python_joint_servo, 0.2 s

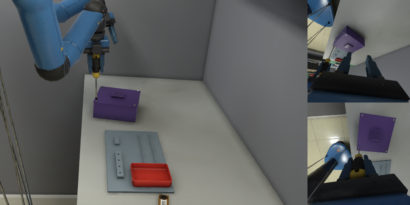R joints -43 18 99 -1 -109 150, 430 110 213, 11 9 -99, 95 -30 8, 31. L joints 27 32 74 39 -113 -101, 587 329 247, 11 -59 -80, 99 7 9, 44. Torso joints 842. Base. Camera -185 -1236 735, 51 76 -40, 85 -51 11
right.servo_j([-0.753, 0.315, 1.730, -0.010, -1.903, 2.618])
right.gripper.move(0.031)
left.servo_j([0.468, 0.566, 1.298, 0.673, -1.969, -1.762])
left.gripper.move(0.044)
torso.move(0.842)
base.move(0.000, 0.000, 0.000)

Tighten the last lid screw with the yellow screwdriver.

right.servo_j([-0.751, 0.313, 1.728, -0.006, -1.899, 2.768])
right.gripper.move(0.000)
left.servo_j([0.469, 0.567, 1.296, 0.673, -1.969, -1.763])
